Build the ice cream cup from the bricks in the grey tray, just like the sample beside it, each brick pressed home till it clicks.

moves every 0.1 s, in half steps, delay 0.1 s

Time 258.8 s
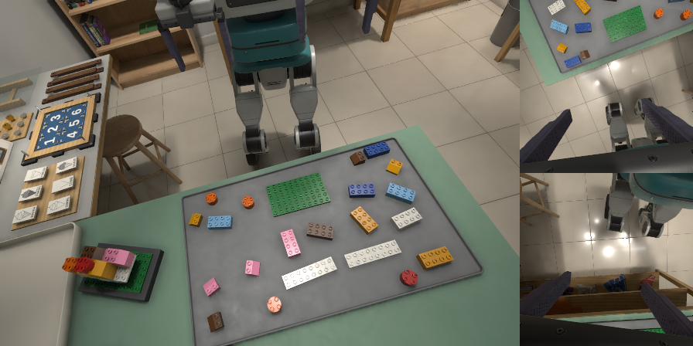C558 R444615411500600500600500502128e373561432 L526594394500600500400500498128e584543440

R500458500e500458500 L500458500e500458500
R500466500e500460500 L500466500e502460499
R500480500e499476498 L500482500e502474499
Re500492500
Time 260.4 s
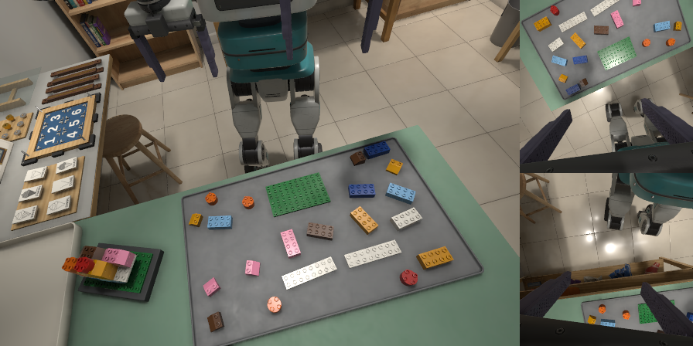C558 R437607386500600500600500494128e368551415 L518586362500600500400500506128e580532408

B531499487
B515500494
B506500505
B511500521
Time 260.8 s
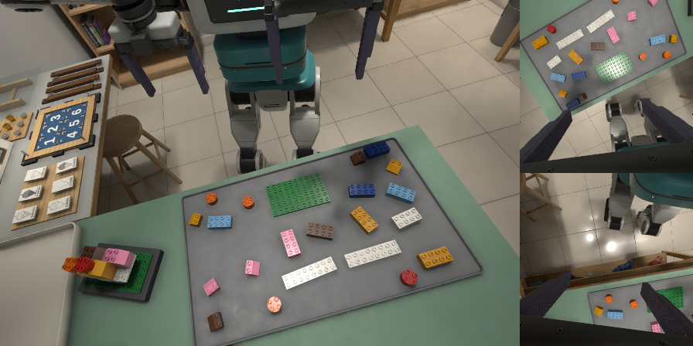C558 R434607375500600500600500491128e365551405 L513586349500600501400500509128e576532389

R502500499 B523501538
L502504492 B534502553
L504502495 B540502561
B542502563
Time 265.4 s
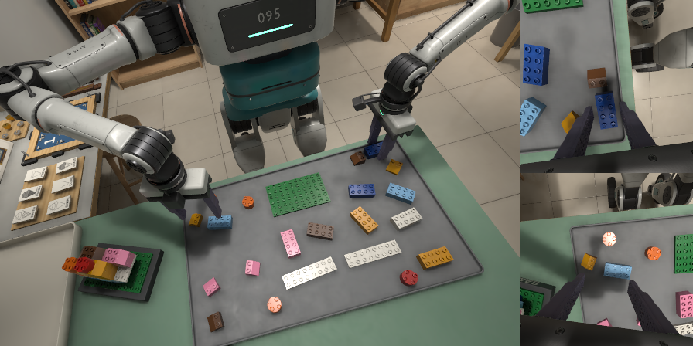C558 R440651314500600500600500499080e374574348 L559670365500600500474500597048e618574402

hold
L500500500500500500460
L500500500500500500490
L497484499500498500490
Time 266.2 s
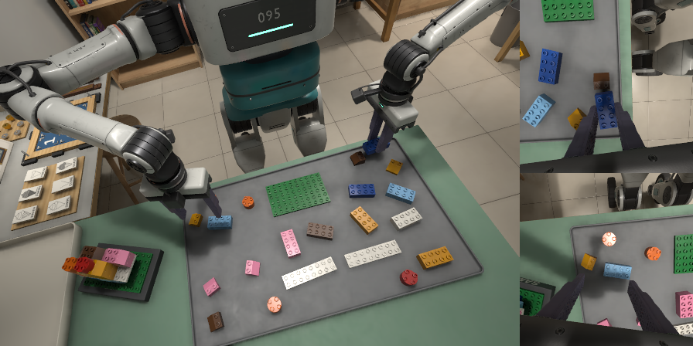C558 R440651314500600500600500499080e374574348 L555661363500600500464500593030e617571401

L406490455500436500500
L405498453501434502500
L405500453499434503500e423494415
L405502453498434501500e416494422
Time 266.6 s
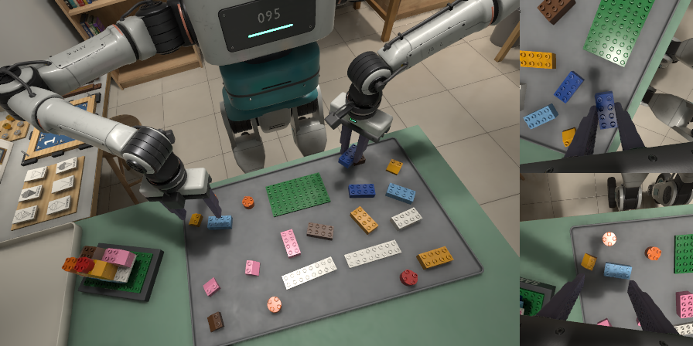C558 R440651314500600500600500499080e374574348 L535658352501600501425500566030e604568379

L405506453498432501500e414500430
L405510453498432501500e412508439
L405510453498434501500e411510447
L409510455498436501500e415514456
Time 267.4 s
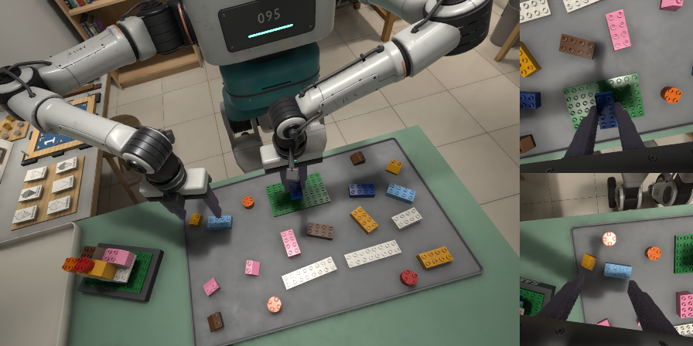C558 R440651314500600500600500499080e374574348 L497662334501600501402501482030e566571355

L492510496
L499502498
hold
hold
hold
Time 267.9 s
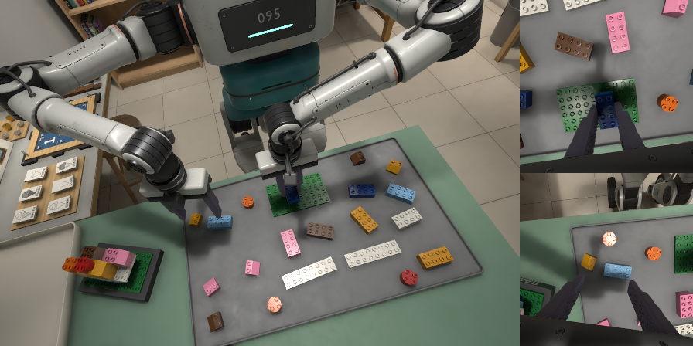C558 R440651314500600500600500499080e374574348 L496664333500600500403500478030e563572354

L502506499498500501500
L502510499
L501512502
L501510502
L500508500
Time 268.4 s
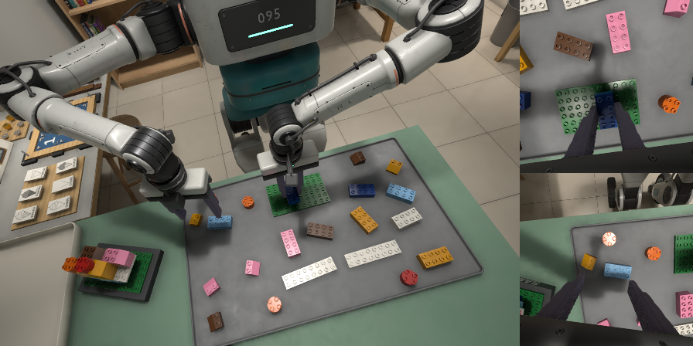C558 R440651314500600500600500499080e374574348 L496666333500600499403500478030e564573354

L500508500
L500514500
L500520500
L501528502
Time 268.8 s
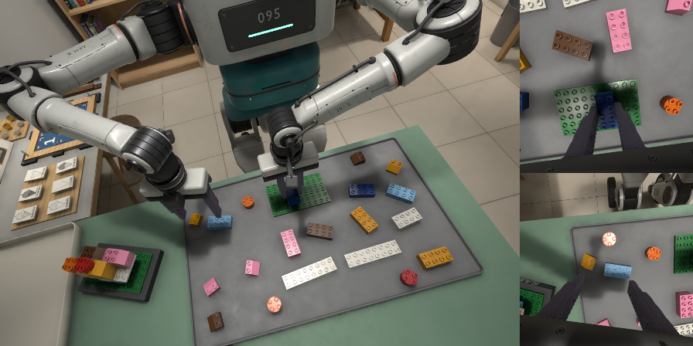C558 R440651314500600500600500499080e374574348 L496667333500600500403500478030e564574354

L501536502
L501538502
hold
hold
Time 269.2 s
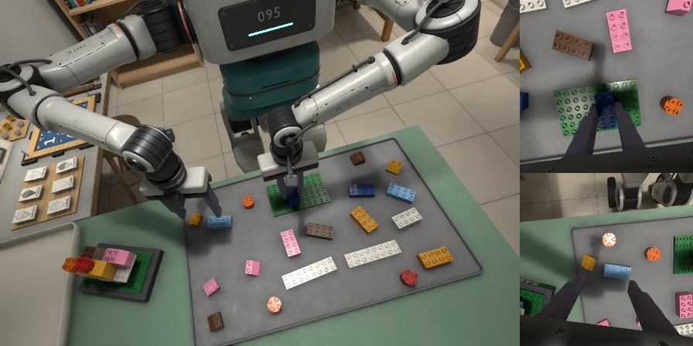C558 R440651314500600500600500499080e374574348 L496668333500600499403500477031e563574354

hold
L501518502
L501504502
L500502500
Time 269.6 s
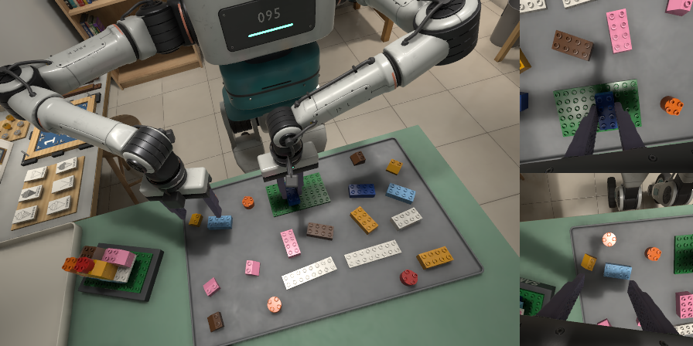C558 R440651314500600500600500499080e374574348 L496668333500600499403500478030e564574354

L500500500
hold
hold
L500494500
L500490500
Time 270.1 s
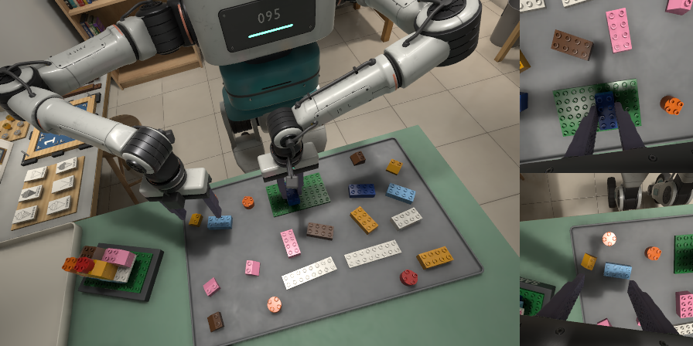C558 R440651314500600500600500499080e374574348 L496668333500600500403500478030e564575354

L500492500
hold
L499502503
L499504503
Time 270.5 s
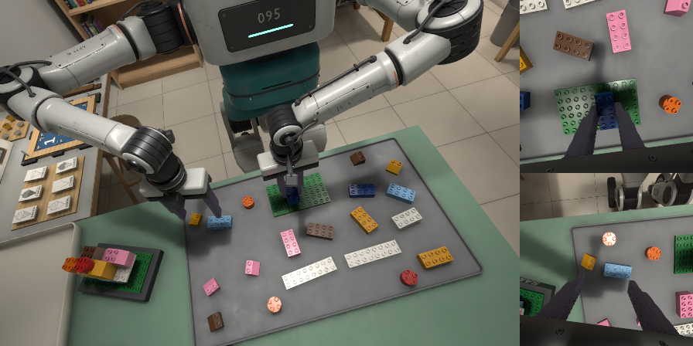C558 R440651314500600500600500499080e374574348 L496666333500600499403500478030e564574354

L500506500
L500510500
L500514500e497502499
L500518500e497502499
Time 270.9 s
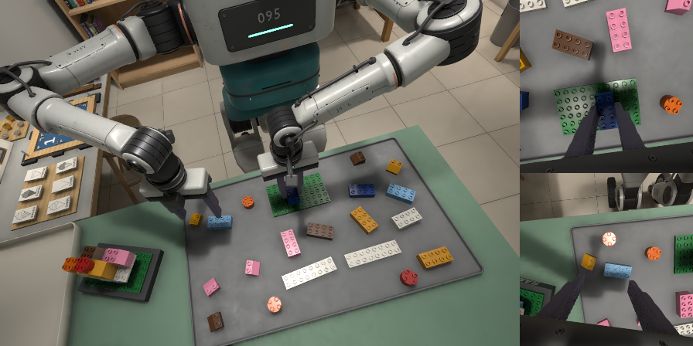C558 R440651314500600500600500499080e374574348 L496668333500600500403500478030e564575354

L500526500
L500534500
hold
hold
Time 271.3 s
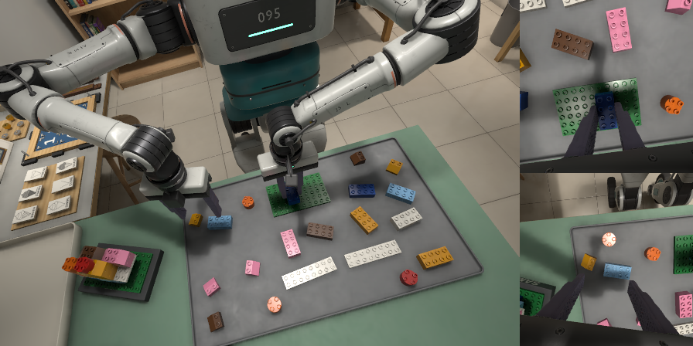C558 R440651314500600500600500500080e374574348 L496668333500600499403500478030e563574354

L500518500
L500504500
L500502500
hold
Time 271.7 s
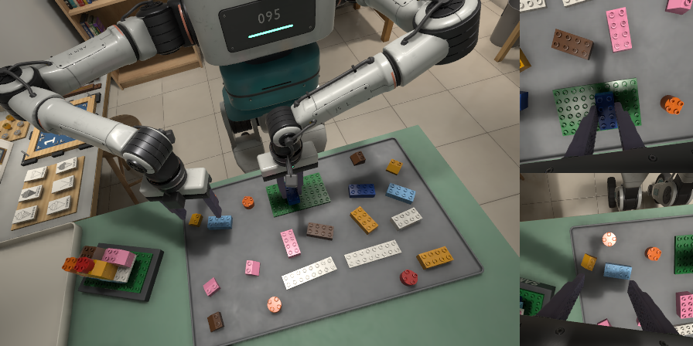C558 R440652314500600500600500499080e374574348 L496668333500600499403500478030e563574354

L500500500
hold
hold
L500496500
L500490500
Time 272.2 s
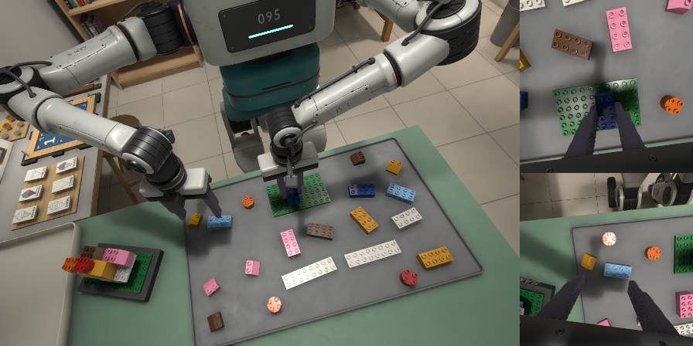C558 R440651314500600500600500499080e374574348 L496668333500600499403500478030e564574354

L502490499
hold
L500502500
L499506498
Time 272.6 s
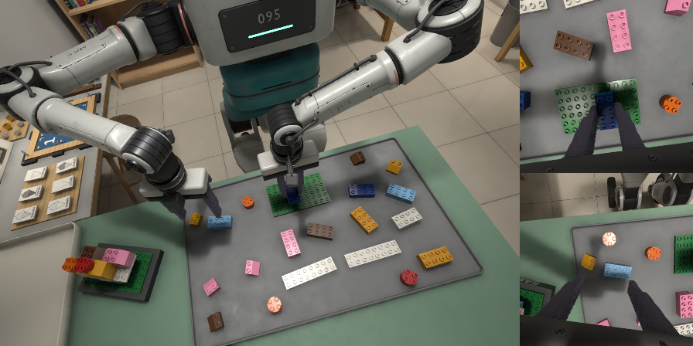C558 R440651314500600500600500499080e374574348 L496666333500600499403500478030e564573354

L500508500
L500508500
L500512500
L500518500
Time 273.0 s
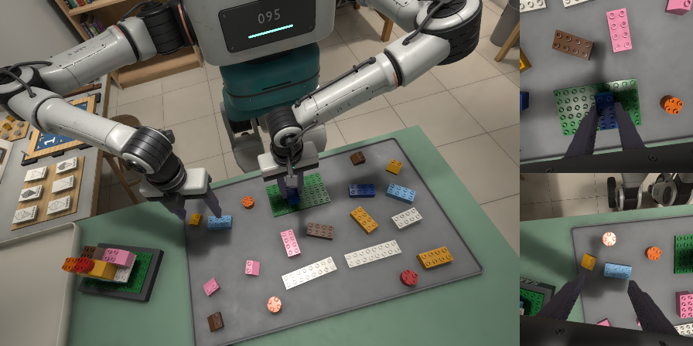C558 R440651314500600500600500499080e374574348 L496668333500600500403500478030e564574354

L501524502
L501530502
L501528502
hold
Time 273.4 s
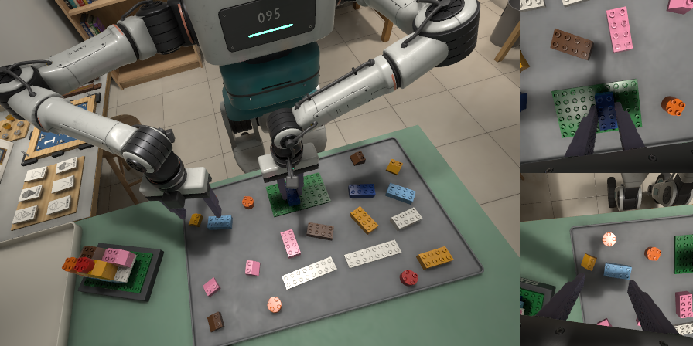C558 R440651314500600500600500499080e374574348 L496669333500600499403500478030e564575354

hold
L500514500
L500504500503500501514
L500502500
hold
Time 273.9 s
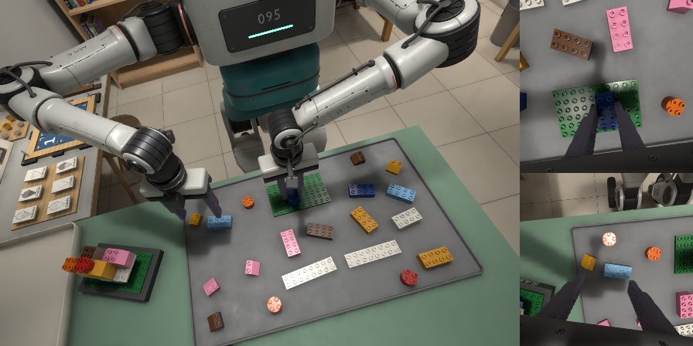C558 R440651314500600500600500499080e374574348 L496669333500600500403500478034e564575354

L500500500500500500500
L500494500500500500535e501486502
L506468498
L518444495
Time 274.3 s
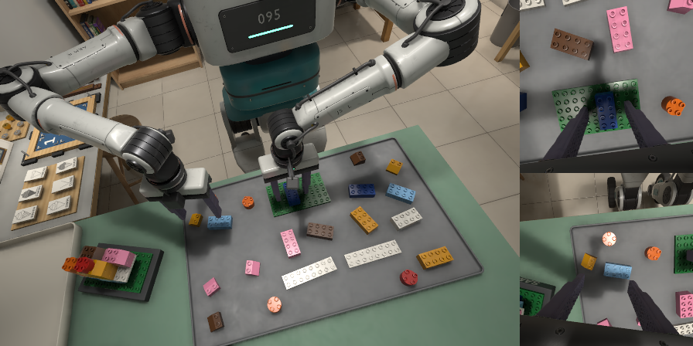C558 R440651314500600500600500499080e374574348 L496668333500600500403500478076e564575354

L556450483500496500500
R503504501 L595470472500494500500
R519526504 L616482465500492500500
R534550508 L619486465500492500500e577490539
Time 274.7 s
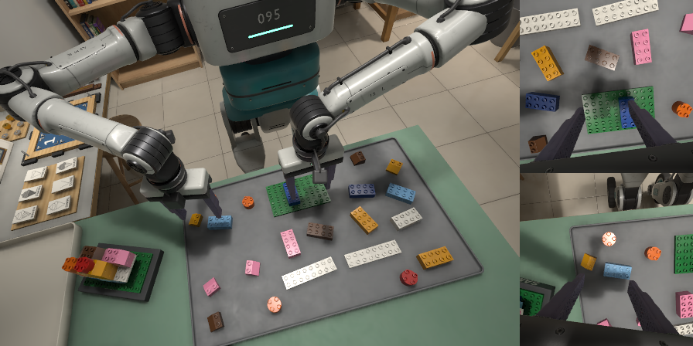C558 R441652314500600500600500499080e374574348 L511658329499600499403499475079e574569358

R532558507 L618486463502492499500
R521550505 L618484463502492499500
R511530502e509504492 L617486466500492500500
L618486463499494498500
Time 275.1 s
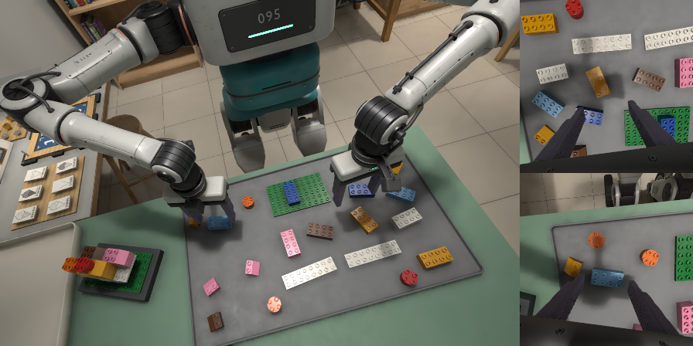C558 R446663315499600500600501499080e379577343 L537655321499600500405499469079e591568367

R500500500 L616486465501494497500e539496536
L610486466502492499500
L595488472500494500500
L571492480499496498500
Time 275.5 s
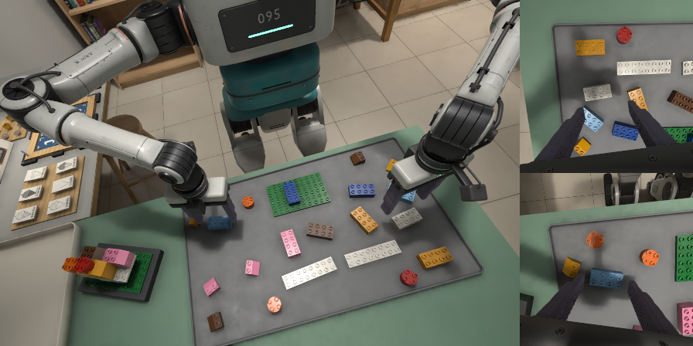C558 R447664315500600500600500499080e379577342 L562652314499600500407499464079e600569376

L538496489
hold
hold
hold
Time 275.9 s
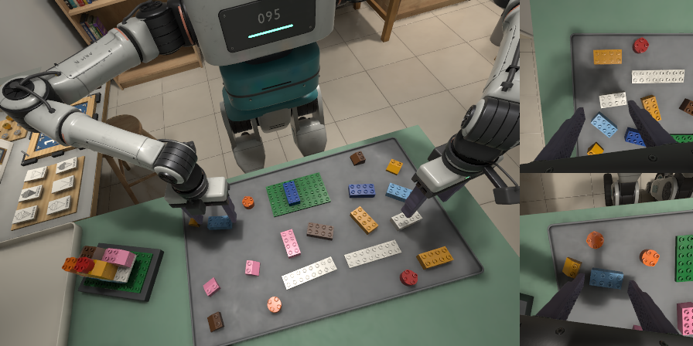C558 R447664315500600500600500499080e379577342 L569651312499600500407499463079e603570378

L500500500
R500502500
R500514500
R500528500
R500532500
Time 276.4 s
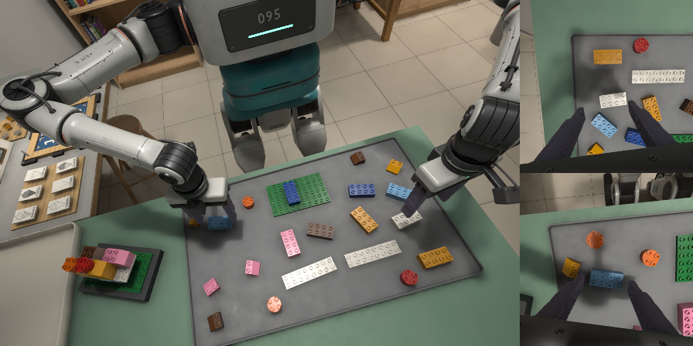C558 R447665315500600500600500499080e379577342 L569651312500600500407500463079e603570378

R500530500
R500518500
hold
hold
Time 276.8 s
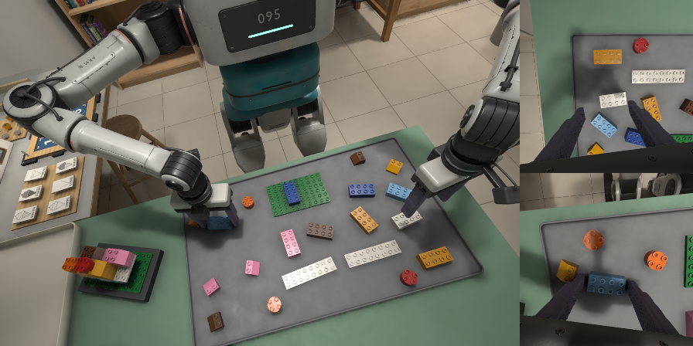C558 R447671315500600500600500499080e380580341 L569651312500600500407500463079e603570378

hold
R500500500500502500460
R500500500500502500460
R500500500500500500460
R500500500500500500460
R500500500500500500490
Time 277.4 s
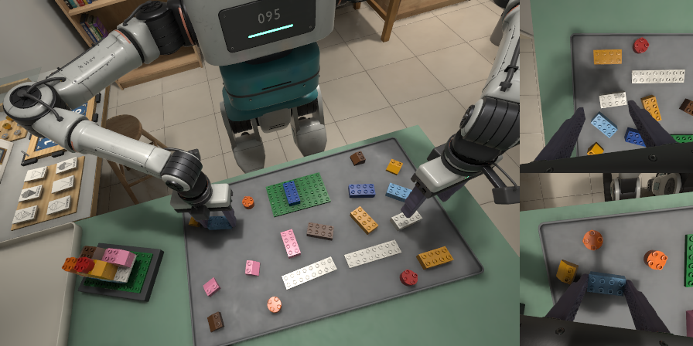C558 R447671315500600500600500499063e380580341 L569651312500600500407500463079e603570378

R500500500500500500490
R504484502500502500490
R509454503500504500500
R531442510500520500500
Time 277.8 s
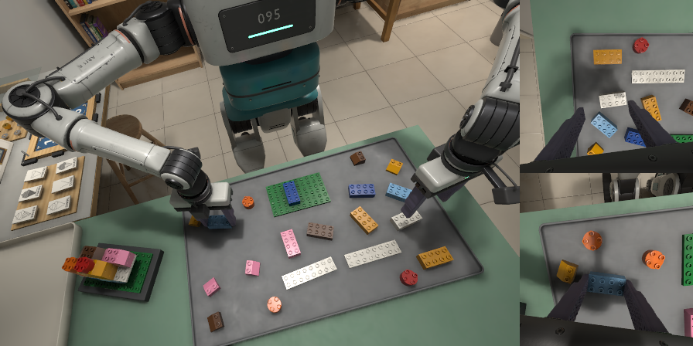C558 R447668316500600500600500498063e380579341 L569651312500600500407500463079e603570378

R566452523502544499500
R592470532502560499500e566480458
R602484532500566500500e584482453
R602492532500568500500e589488456
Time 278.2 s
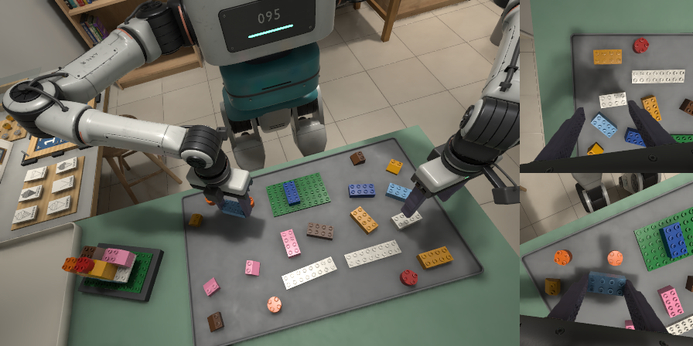C558 R462659321500600500593500464063e388575336 L569651312500600500407500463079e603570378

R603496534502568499500
R603496534501568497500
R603498534499568498500
R599500532499566498500
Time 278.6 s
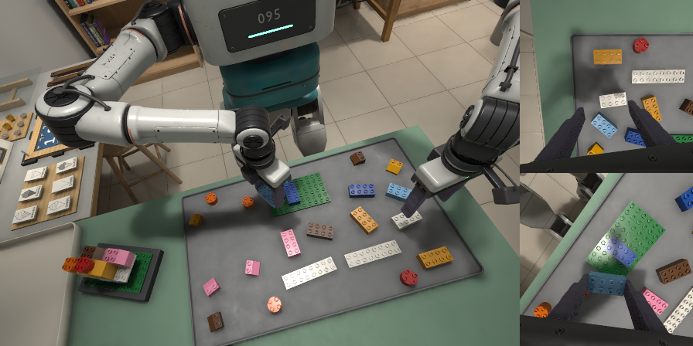C558 R485658328499600500564500423063e409573328 L569651312500600500407500463079e603570378

R592506529499564498500
R573514525501550497500
R547522516501532497500
R523520506499516498500
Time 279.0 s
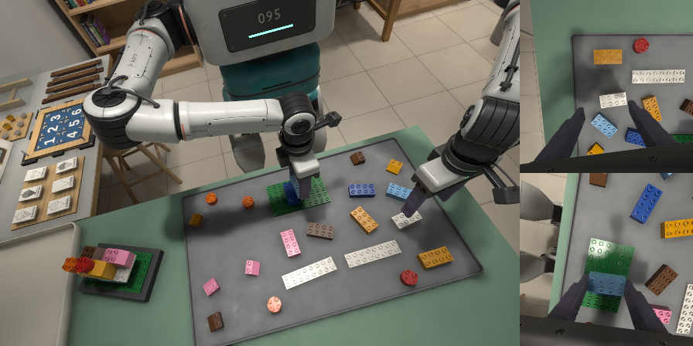C558 R503660335500600500527500404063e429575325 L569651312500600500407500463079e603570378

hold
R500502500
hold
hold
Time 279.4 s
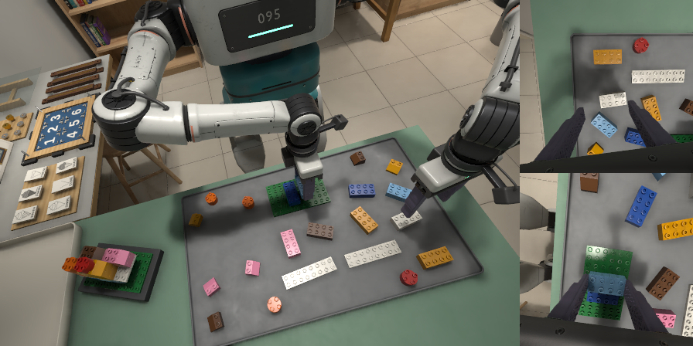C558 R505662335500600500523500403063e432576325 L569651312500600500407500463079e603570378

R498512501502502499500
R497522502e497506499
R496524501
R497516499
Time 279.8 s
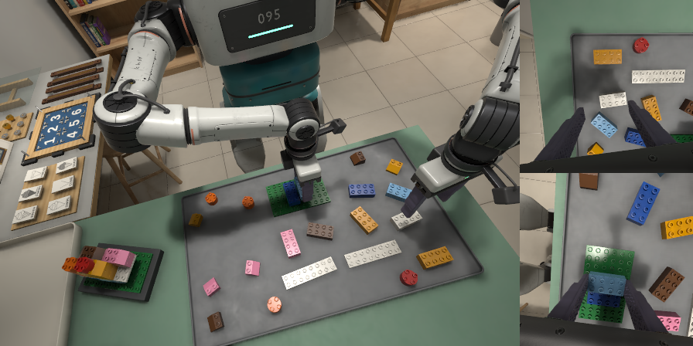C558 R504665335501600500522500402063e432577325 L569651312500600500407500463079e603570378

R497512499
R499510498
R500510500
R500510500
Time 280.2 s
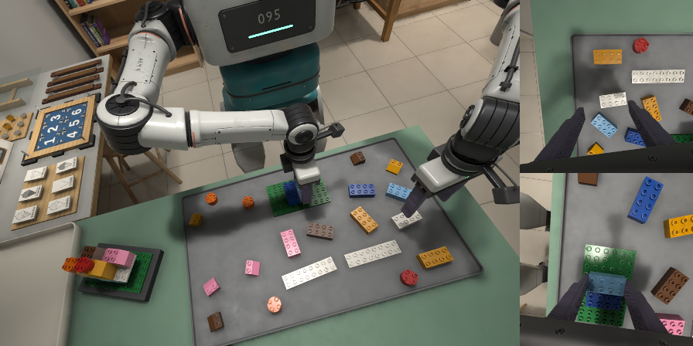C558 R504668335501600500522500402063e432579325 L569651312500600500407500463079e603570378

R500512500
R500520500
R498528501
R498532501
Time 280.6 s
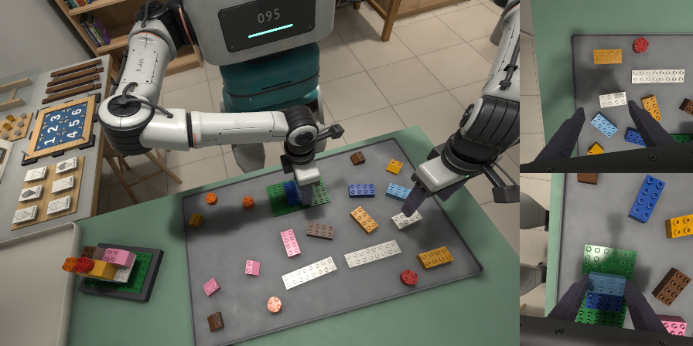C558 R504669335501600500522500402063e432580325 L569651312500600500407500463079e603570378

R498532501
L501502497
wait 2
R498518501
R500506500501500502514
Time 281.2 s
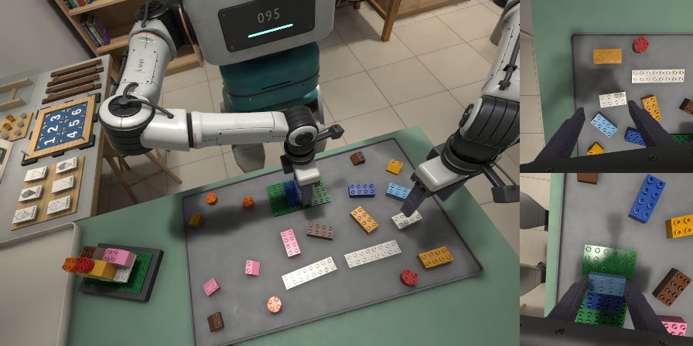C558 R504669335501600500522500402063e432580325 L569651312500600500407500463079e603570378

R500504500
R500502500
hold
hold
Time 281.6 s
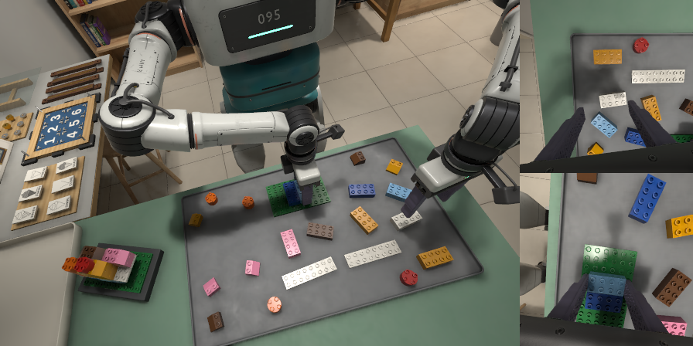C558 R504669335500600500522500402064e432580325 L569651312500600500407500463079e603570378

hold
R500496500500500500540 L497504499
R498472497500502500540 L489530498
R489446488500508500530 L481554496
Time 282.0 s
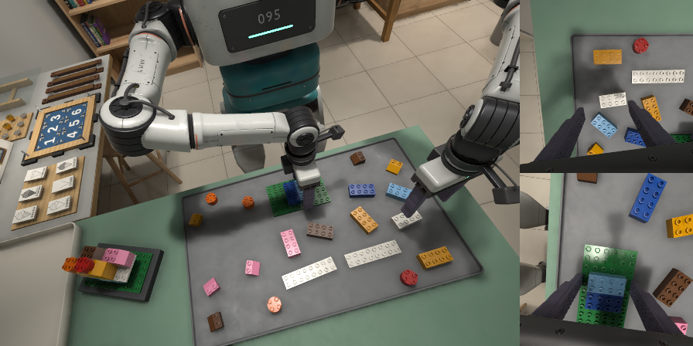C558 R504669335500600500522500402098e432580325 L569651312500600500407500463079e603570378

R461450464500526500500 L481558496e488522482
R434466438500546500500 L488548496e488512486
R420480421500556500500 L493530497e494506495
R418486418501558502500 Le498506497
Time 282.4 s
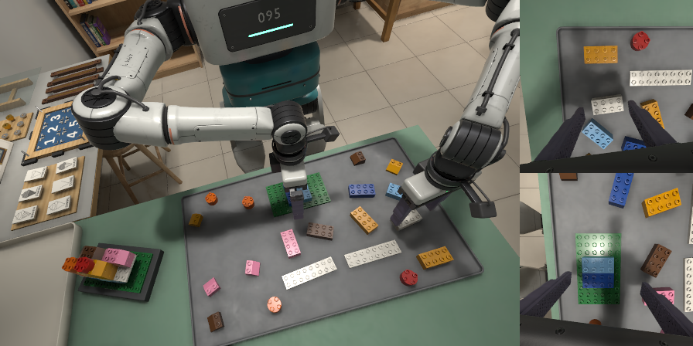C558 R496659327500600500503500400128e423574326 L565663311500600500407500463079e600574374

R415486418501558502500
R415488418500558500500
R416490419500558500500
R416488419499558503500e454492517
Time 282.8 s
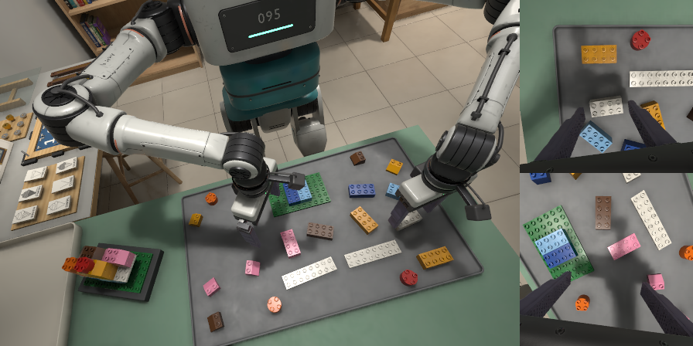C558 R478656309501600501459501409128e406573329 L565664311500600500407500463079e600575374

R418486418499558503500e464492515
R418486418498558501500e472496512
R416488419498556501500
R421488423498554501500
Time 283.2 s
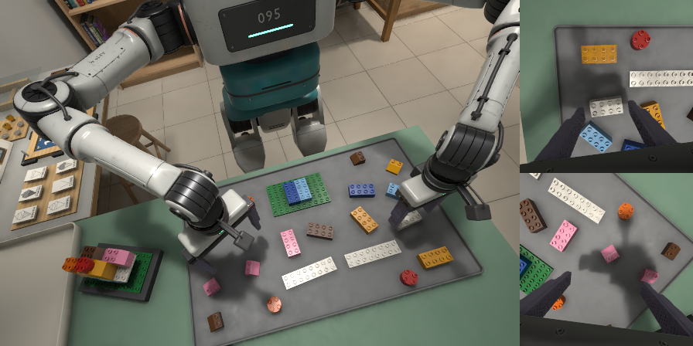C558 R460653291500600501424501435128e398573332 L565664311500600500407500463079e600574374

R436490437498544501500
R451494453499534503500
R475496474499518503500
R493498490
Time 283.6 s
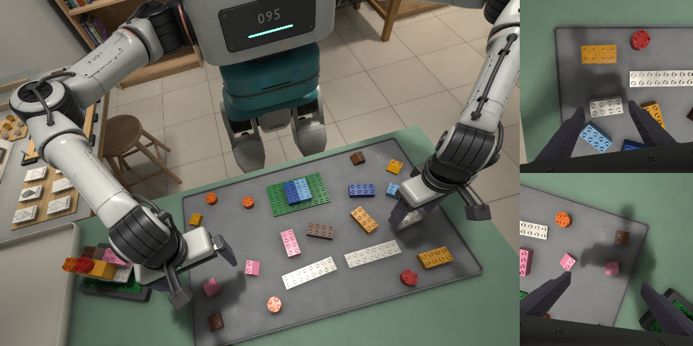C558 R445651277500600501406500465128e396573333 L565664311500600500407500463079e600575374

hold
hold
L500514500
L499528503
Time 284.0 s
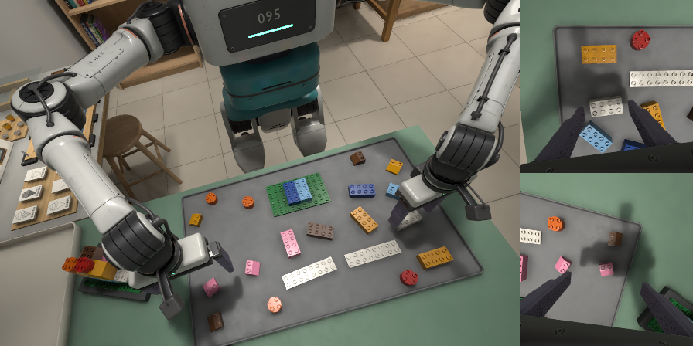C558 R444651276499600500406500467128e396573332 L565664311500600500407500463079e600575374

L499534503
L500530500
L502518499
L500506500
